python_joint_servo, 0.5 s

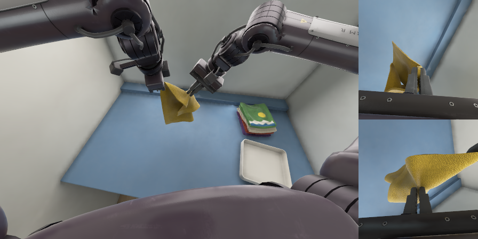R joints 123 56 -108 114 -58 22 9, 498 -120 360, 22 48 -85, 46 72 53, 4. L joints 121 20 -91 104 -84 5 85, 499 0 406, 43 -10 -89, 90 2 43, 3. Torso joints 787. Base. Camera 129 -13 689, 59 -9 -81, -16 -99 0
right.servo_j([2.139, 0.985, -1.877, 1.989, -1.010, 0.391, 0.150])
right.gripper.move(0.004)
left.servo_j([2.113, 0.356, -1.586, 1.815, -1.461, 0.093, 1.488])
left.gripper.move(0.003)
torso.move(0.787)
base.move(0.000, 0.000, 0.000)

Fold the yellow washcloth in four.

right.servo_j([2.139, 0.988, -1.875, 1.996, -1.009, 0.388, 0.155])
right.gripper.move(0.005)
left.servo_j([2.112, 0.357, -1.585, 1.817, -1.461, 0.092, 1.488])
left.gripper.move(0.004)
